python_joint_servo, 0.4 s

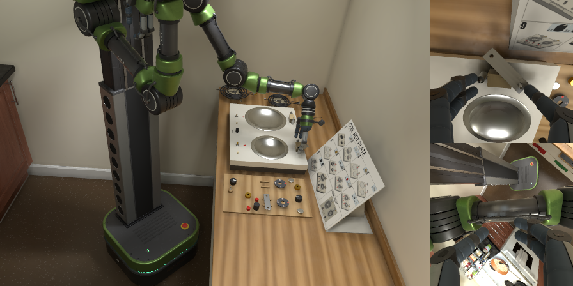R joints -1 61 119 -1 112 1, 303 -214 1598, -47 -1 -88, 88 0 -47, 40, tips 0 -29 145, 12 28 146, -12 28 146. L joints 36 25 65 39 -86 98, 559 480 979, -4 -2 -100, 70 -71 -2, 72, tips 0 44 145, 12 -45 147, -12 -45 147. Torso joints 825. Base. Camera 1270 -823 2049, -55 57 -62, 68 73 6
right.servo_j([-0.022, 1.072, 2.071, -0.014, 1.958, 0.011])
right.gripper.move(0.040)
right.move_thumb(0.000, -0.029, 0.145)
right.move_index(0.012, 0.028, 0.146)
right.move_middle(-0.012, 0.028, 0.146)
left.servo_j([0.623, 0.442, 1.127, 0.680, -1.502, 1.718])
left.gripper.move(0.072)
left.move_thumb(0.000, 0.044, 0.145)
left.move_index(0.012, -0.045, 0.147)
left.move_middle(-0.012, -0.045, 0.147)
torso.move(0.825)
base.move(0.000, 0.000, 0.000)

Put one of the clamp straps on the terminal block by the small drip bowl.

right.servo_j([-0.023, 1.071, 2.070, -0.015, 1.959, 0.011])
left.servo_j([0.670, 0.489, 1.074, 0.694, -1.487, 1.657])
left.gripper.move(0.094)
left.move_thumb(0.000, 0.056, 0.146)
left.move_index(0.012, -0.055, 0.147)
left.move_middle(-0.012, -0.055, 0.147)
